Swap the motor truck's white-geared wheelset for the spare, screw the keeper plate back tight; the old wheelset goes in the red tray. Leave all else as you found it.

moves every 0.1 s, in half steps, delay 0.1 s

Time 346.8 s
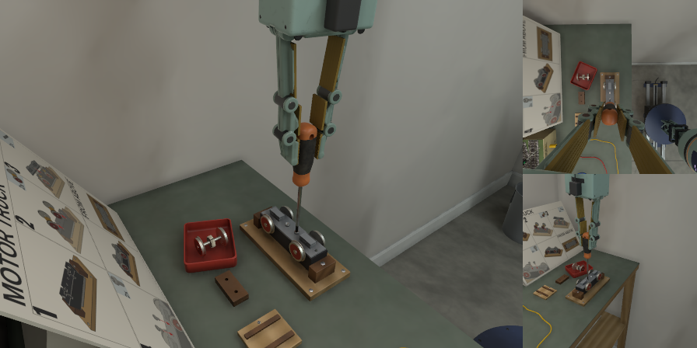C532 R515559372498600502590501544032e614408373

R500508500500566500500
R500506500500560500500
R500506500500530500500
R500506500500508500500
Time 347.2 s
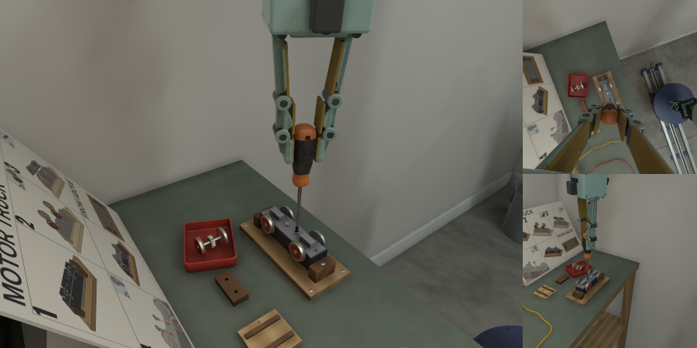C532 R515559372499600503600500509032e614408373

hold
hold
R500506500500522500500
R500506500500554500500
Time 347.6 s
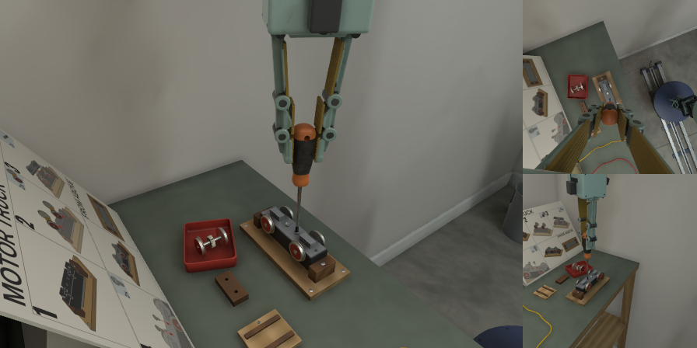C532 R515559372499600503600500507032e614408373

R500506500500576500500
R500506500500584500500
R500506500499584502500
R500506500499584502500
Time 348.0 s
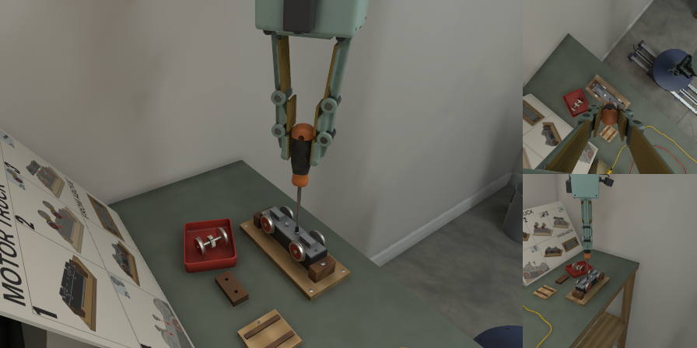C532 R515559372501600503589501454032e613409373

R500506500499584502500
R500506500499586502500
R500506500499586502500
R500506500499586502500
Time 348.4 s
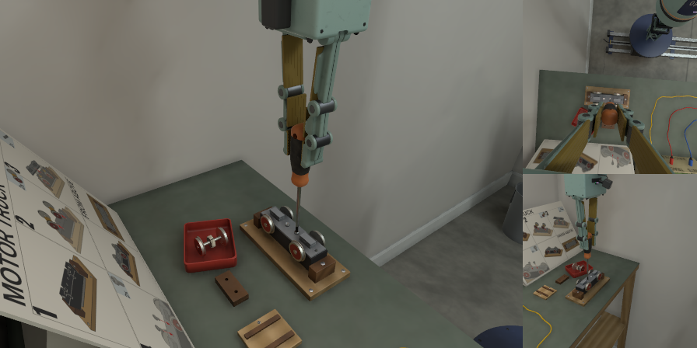C532 R515559372502600502545501411032e612409373

R500506500501586503500
R500506500501586503500
R500506500499586502500
R499506502499588502500
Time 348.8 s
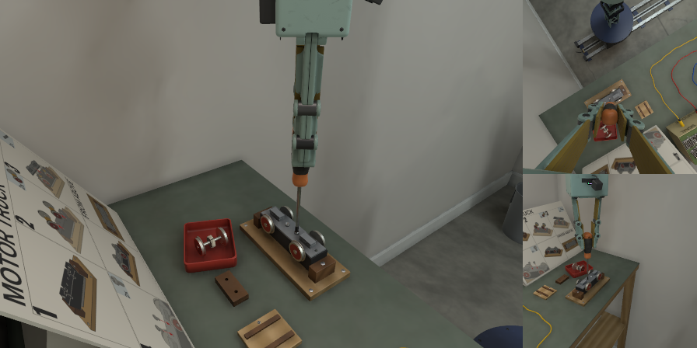C532 R516559372502600501484501401032e612409373

R499506502500588500500
R498506499502586501500
R500506500502584501500
R500506500502584501500
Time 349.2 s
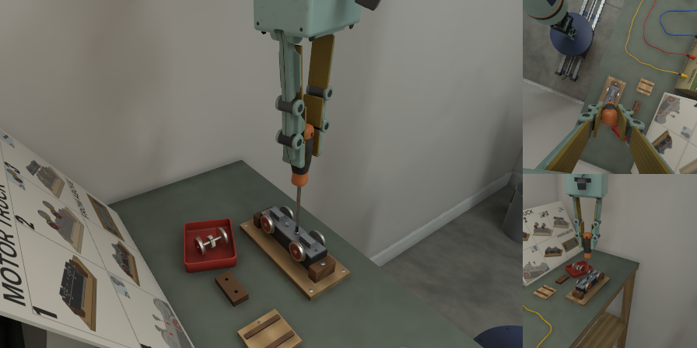C532 R515559372502600500429501430032e612409374

R499506502500584500500
R499506502500584500500
R502506501502584501500
R502506501502584501500
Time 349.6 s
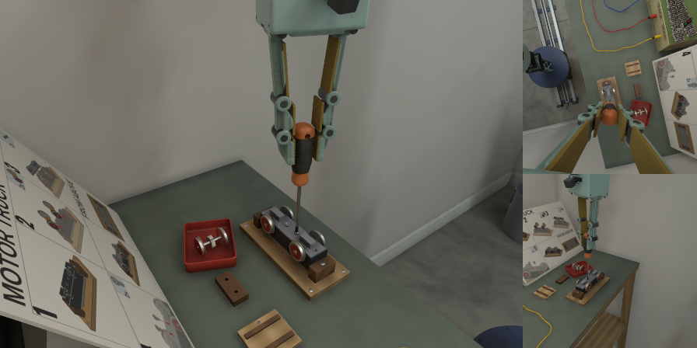C532 R515559372501600498401501484032e612409374

R500506500502582501500
R499506502500582500500
R500506500500584500500
R500506500502584501500
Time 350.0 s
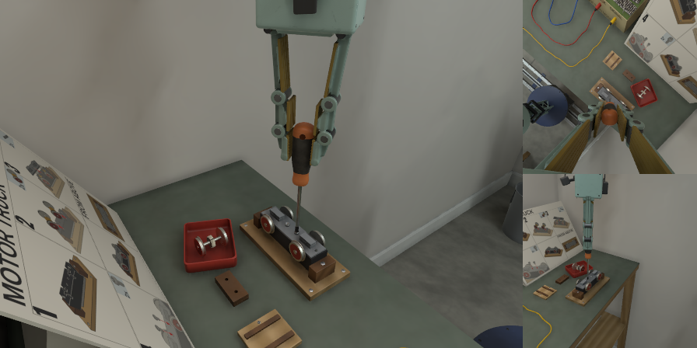C532 R515559372500600498410501543032e613409375

R500506500502584501500
R500506500501582498500
R499506502500582500500
R502506501500570500500
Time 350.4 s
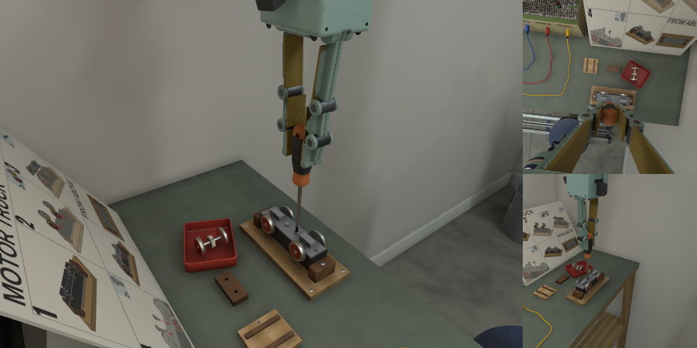C532 R515559372499600499451501587032e614408374

R502506501500540500500
hold
hold
R500502500
R500498500500496500500
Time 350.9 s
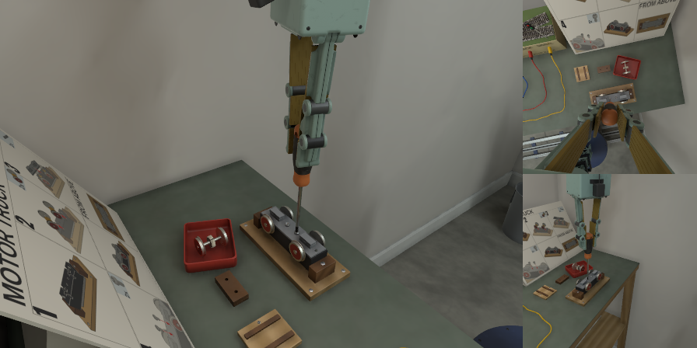C532 R515559372498600499474501596032e614408374

R500496500500468500500
R500496500500436500500
R500498500500422500500
R500500500500420500500
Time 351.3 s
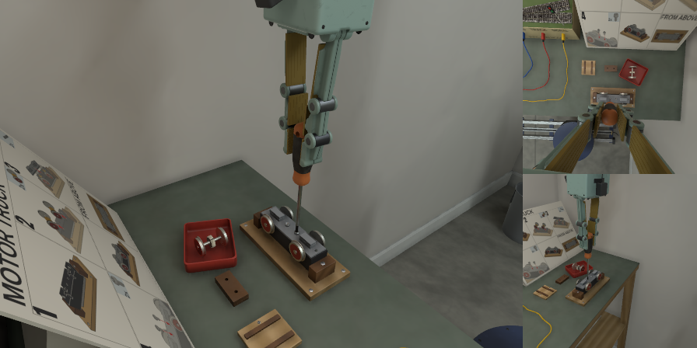C532 R515559372499600498445501583032e614408375

R500500500500420500500
R500500500501420498500
R500500500501420498500
R500500500500418500500
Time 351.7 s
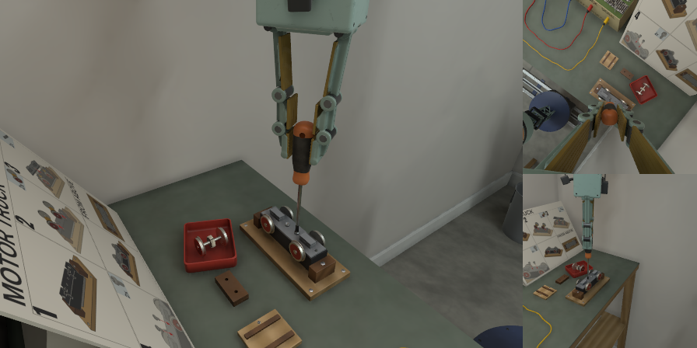C532 R515559372500600498405501531032e613409375

R500500500500418500500
R500500500500416500500
R500500500500416500500
R500500500500416500500
